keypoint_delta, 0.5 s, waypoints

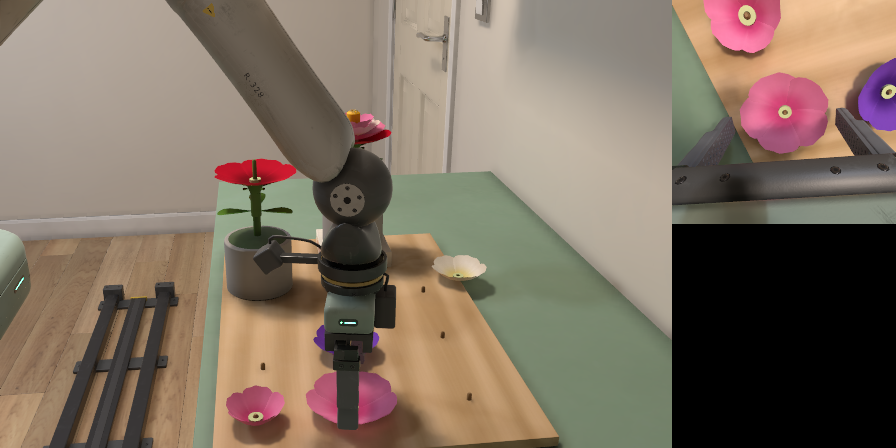R 16 445 650, 0 100 0, 9 0 100, 109. Base. Camera 1275, 0 37 93, 100 0 0

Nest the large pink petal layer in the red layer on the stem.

R501512500498501501500500501 B500500500
